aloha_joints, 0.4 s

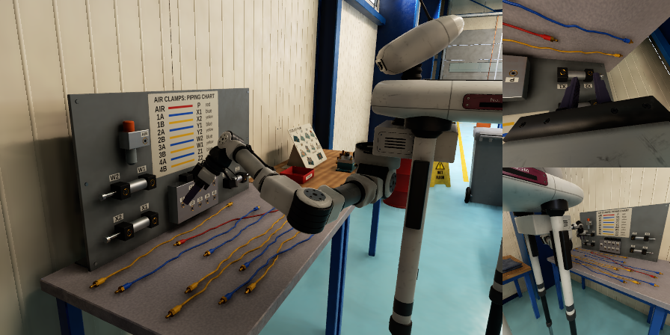R joints -81 88 73 112 -62 -87 -57, 759 266 1074, 53 30 -79, -48 88 1, 26. Torso joints 664. Base. Camera 78 1100 1443, 46 -85 -24, -88 -48 1
[-1.414, 1.539, 1.267, 1.962, -1.091, -1.517, -0.987, 0.24, 0.664, 0.000, 0.000, 0.000]

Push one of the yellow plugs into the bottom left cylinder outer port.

[-1.319, 1.486, 1.364, 1.636, -0.982, -1.452, -0.986, 0.24, 0.667, 0.000, 0.000, 0.000]
